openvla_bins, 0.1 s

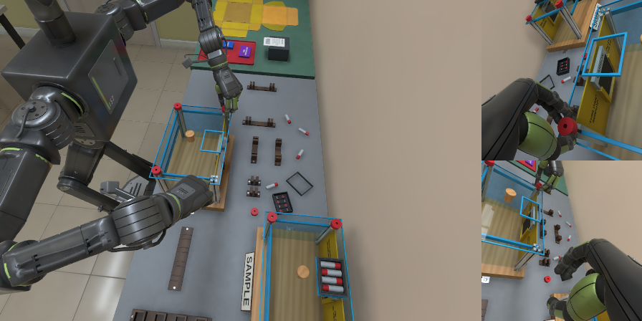R -115 103 623, 2 49 87, 51 -76 41, 33, tips 14 22 124, 23 71 125, 7 71 125, -10 40 66, -22 39 60. L -53 -190 928, -4 56 83, -59 -68 43, 20, tips 15 -26 125, 25 -61 127, 7 -61 125, -10 -43 56, -22 -42 51. Base. Camera 892, 3 -55 -83

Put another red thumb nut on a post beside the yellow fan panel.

128 128 128 128 128 128 88 128 128 128 128 128 128 128 128 128 128 128 128 128 128 128 128 129 129 128 128 128 14 128 128 128 128 128 128 128 128 128 128 128 128 128 128 128 128 128 128
